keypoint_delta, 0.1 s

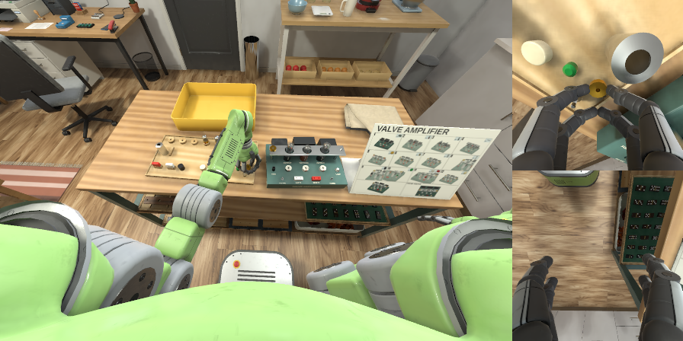R 599 604 92, 0 100 0, 1 0 100, 126, tips 18 -74 147, 18 74 147, -18 74 147, -18 -74 147. L -28 661 409, 11 99 -13, 77 0 64, 21, tips 18 18 147, 18 -18 146, -18 -7 142, -18 7 143. Base. Camera 1472, 0 86 52, 100 0 0

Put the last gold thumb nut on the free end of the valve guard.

Ri500500500m500500500r500500500 L500480500488499490511499509t500492498i500511497m500496501r500503501 B500500500
